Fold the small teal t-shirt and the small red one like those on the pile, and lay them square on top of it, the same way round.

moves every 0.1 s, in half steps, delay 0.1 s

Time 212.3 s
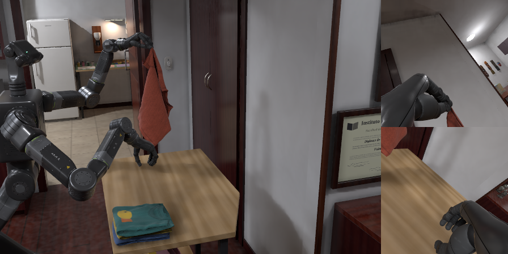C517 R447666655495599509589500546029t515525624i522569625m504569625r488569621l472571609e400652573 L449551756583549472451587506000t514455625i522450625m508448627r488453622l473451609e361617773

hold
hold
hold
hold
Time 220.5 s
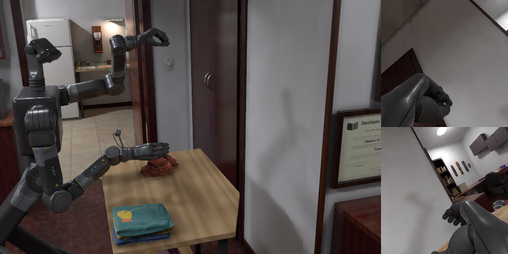C517 R463659683572521566569464437067t515505624i521588626m504588625r488589622l473589609e360688617 L473544719584549524456587477000t513456623i522449625m504449625r488449622l473447609e401597755

L500558514493488511500t500520502i502481503m499480502r499485501l498483502
L500576516490486515500t501532501i501469501m499470501r500474501l499472501
L502578518492486517500t500530500i500472500m501478500r501473499
L502580520492484517500t501518499i498483498m501485498r501482499l501486499e500532504
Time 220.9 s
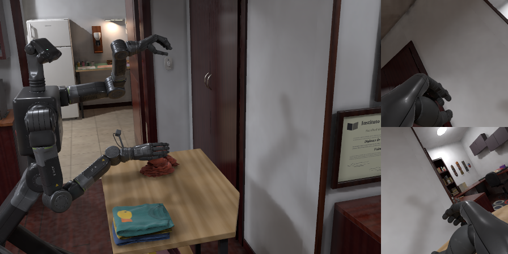C517 R463659684572521566569464437067t515505624i521588626m504588625r488589622l473589609e360688617 L473556722577557528451582469039t514479625i524426628m503426627r487429623l471425611e401604755

L502580518490484517500m501493499r500491499l502492498e500530502
L500578518490484517500i499499499
L500578518492484519500r500498500l501497499
L502580518492484517500t501499500i499501499
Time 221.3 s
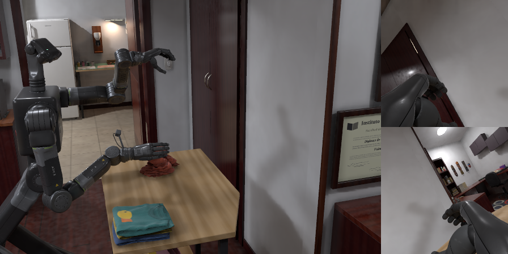C517 R463659684572521566569464437067t515505624i521588626m504588625r488589622l473589609e360688617 L473574726567568531446573458061t515492624i522415626m504416625r487416622l473414609e401611755

L502582518492484517500
L502580520490484517500
L502578520490484517500e496530502
L502580520492486517500
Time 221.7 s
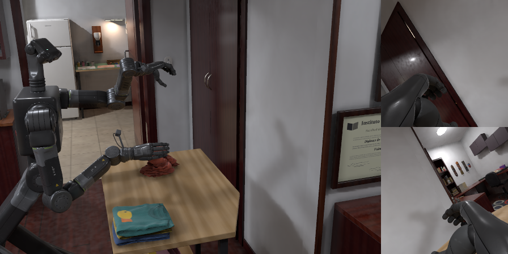C517 R463659684572521566569464437067t515505624i521588626m504588625r488589622l473589609e360688617 L473591730554577533443563447060t515491624i521416625m504416625r488415622l473413609e401619755

L502580520492486517500
L502578518490484517500
L502578516490484517500
L502580514490484515500
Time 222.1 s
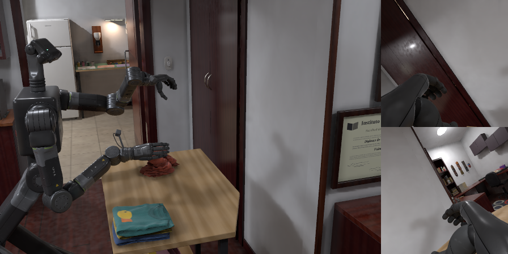C517 R463659684572521566569464437067t515505624i521588626m504588625r488589622l473589609e360688617 L473609734540586533443551436060t515491624i521416625m504416625r488415622l473413609e399626754

L500582514488482515500e493532493
L501582510484482512500
L501580508483482510500
L501582508482480512500
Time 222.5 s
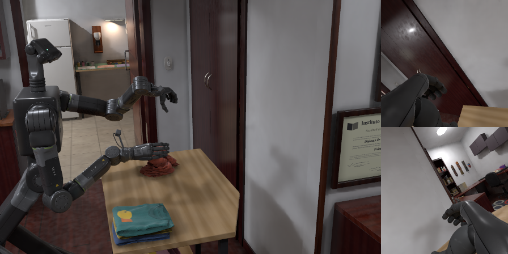C517 R463659684572521566569464437067t515505624i521588626m504588625r488589622l473589609e360688617 L474627737528592528447539425060t515491624i521416625m504416625r488415622l473413609e398634751

L501582508484480512500
L501582508485482510500
L501582506483482510500
L499582508483480510500e492522485
